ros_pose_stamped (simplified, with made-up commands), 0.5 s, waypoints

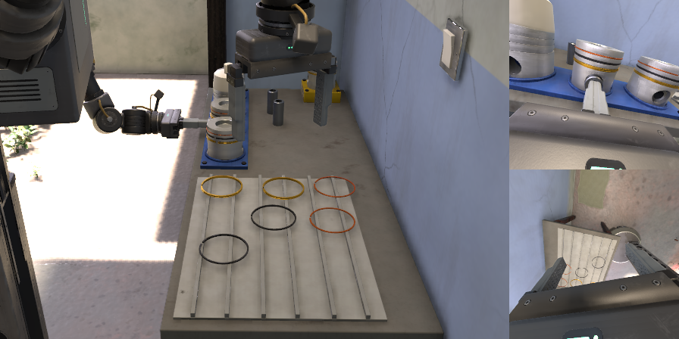R 416 -403 409, 0 0 -100, -97 -26 0, 110. L 396 469 31, 98 -18 0, -18 -98 1, 0. Base. Camera 257 -1056 700, 17 86 -47, 98 -18 2
right_pose: {position: {x: 0.4161, y: -0.4031, z: 0.4087}, orientation: {x: 0.794, y: -0.608, z: 0.001, w: 0.001}}
right_gripper: {position: 0.1100}
left_pose: {position: {x: 0.3958, y: 0.4685, z: 0.0315}, orientation: {x: 0.706, y: -0.061, z: 0.703, w: 0.066}}
left_gripper: {position: 0.0000}
base: {forward: 0.0000, left: 0.0000, turn_left: 0.000}

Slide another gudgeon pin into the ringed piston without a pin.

right_pose: {position: {x: 0.4099, y: -0.4035, z: 0.4107}, orientation: {x: 0.794, y: -0.608, z: 0.003, w: -0.001}}
left_pose: {position: {x: 0.4239, y: 0.4627, z: 0.0310}, orientation: {x: 0.706, y: -0.061, z: 0.702, w: 0.066}}
left_gripper: {position: 0.0010}
base: {forward: -0.0005, left: 0.0000, turn_left: 0.003}
